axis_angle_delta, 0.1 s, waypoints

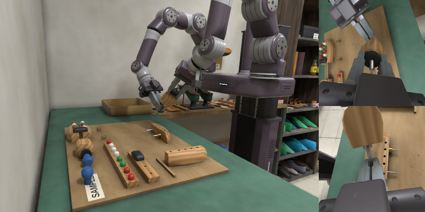R 395 -34 125, -17 69 -71, 97 25 1, 7. L 375 47 202, 18 -69 -71, -82 29 -49, 30. Base. Camera 778 733 298, -43 -88 -19, -90 44 3

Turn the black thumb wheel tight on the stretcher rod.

right position: 0.0 0.0 0.0; rotation: 0.24 0.60 -0.76 0.3; gripper: 0.0
left position: -0.1 0.0 0.1; rotation: 0.18 -0.69 -0.70 34.4; gripper: 0.0
base: 0.0 0.0 0.0
